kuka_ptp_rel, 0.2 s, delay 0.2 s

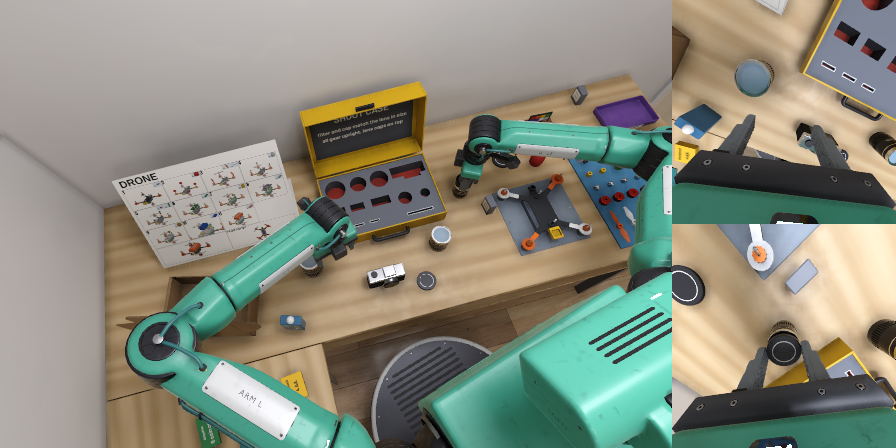R joints 65 56 -77 106 -106 86 4, 552 -307 80, 1 0 -100, -70 71 0, 46. L joints 99 35 -109 112 -89 74 -105, 521 126 153, 1 0 -100, 0 -100 0, 77. Torso joints 654. Base. Camera 189 226 1097, 39 -14 -91, -49 -87 -8

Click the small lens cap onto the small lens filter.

R: PTP_REL {A1 -0.62, A2 -0.18, A3 -0.25, A4 -0.65, A5 -0.48, A6 -0.75, A7 -0.35}
R: GRIP(35.7)
L: PTP_REL {A1 -0.05, A2 -0.11, A3 0.00, A4 -0.20, A5 0.06, A6 0.01, A7 -0.10}
